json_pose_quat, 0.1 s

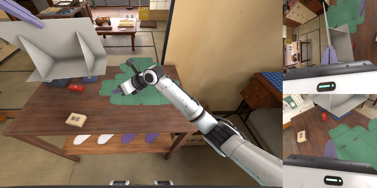R 533 135 836, 27 70 -66, 79 -56 -26, 0. L 644 403 1116, 50 -36 -78, -86 -12 -50, 3. Base. Head 0 50. Camera 147 0 1276, 64 0 -77, 0 -100 0
{"right": {"position": [0.533, 0.135, 0.836], "rotation": [0.288, -0.833, -0.372, -0.291], "gripper": 0.000}, "left": {"position": [0.644, 0.403, 1.116], "rotation": [0.050, -0.675, 0.661, -0.324], "gripper": 0.003}, "base": [0.000, 0.000, 0.000], "head": [0.000, 0.873]}

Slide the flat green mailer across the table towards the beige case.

{"right": {"position": [0.564, 0.091, 0.832], "rotation": [0.290, -0.852, -0.334, -0.280]}, "left": {"position": [0.644, 0.403, 1.117], "rotation": [0.052, -0.674, 0.661, -0.326], "gripper": 0.000}, "head": [-0.003, 0.872]}
